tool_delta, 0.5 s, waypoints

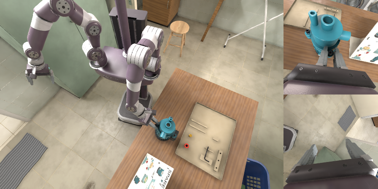R -630 651 422, -36 90 -23, -84 -42 -33, 94. L 66 807 187, 61 71 -35, -49 -1 -87, 23. Base. Camera 1004, -3 89 45, 100 3 0

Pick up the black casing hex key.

R500500500500500500500 L519512445499501501499 B500500500
